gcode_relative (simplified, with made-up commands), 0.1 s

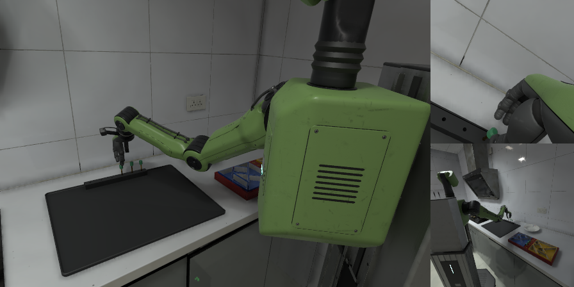R 629 -491 91, 0 0 -100, 60 -80 0, 22, tips 15 28 125, 24 65 125, 6 66 125, -10 40 66. Base. Camera 175 410 550, 9 -93 -36, -99 -12 6

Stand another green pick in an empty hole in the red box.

G91 G1 X0.1 Y0.0 Z-3.5 A0.0 B0.0 C0.0 S22.5
